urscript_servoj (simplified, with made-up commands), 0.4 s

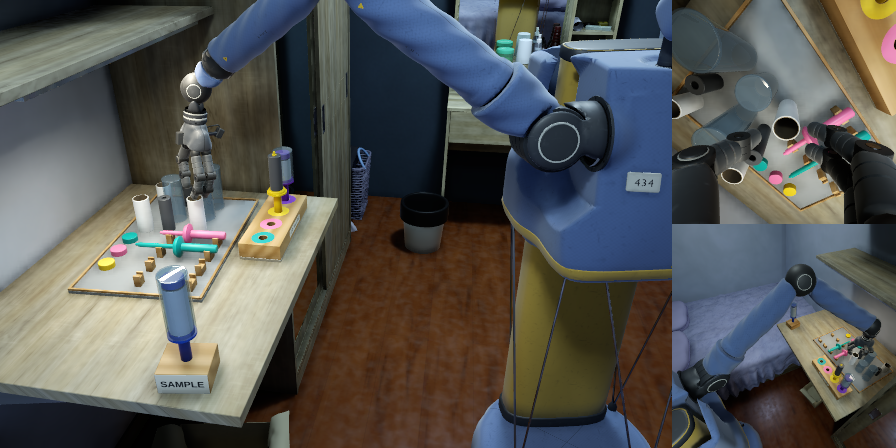R joints 8 131 -128 84 35 37 54, -206 -1073 1001, 6 -15 -99, 80 60 -5, 58, tips 0 -41 177, 15 40 178, -15 40 178. Torso joints 616. Base. Camera 1242 -714 1658, -88 1 -48, 3 100 -2
servoj([0.1328, 2.2877, -2.2273, 1.4647, 0.6106, 0.6417, 0.9350])
rq_move(157)
set_thumb([0.000, -0.041, 0.177])
set_index([0.015, 0.040, 0.178])
set_middle([-0.015, 0.040, 0.178])
set_torso([0.616])
set_base([0.000, 0.000, 0.0000])

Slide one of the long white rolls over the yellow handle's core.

servoj([0.1390, 2.2550, -2.2359, 1.4661, 0.6105, 0.6076, 0.9316])
rq_move(184)
set_thumb([0.000, -0.033, 0.177])
set_index([0.015, 0.031, 0.178])
set_middle([-0.015, 0.031, 0.178])
set_torso([0.617])
set_base([0.000, 0.000, 0.0002])
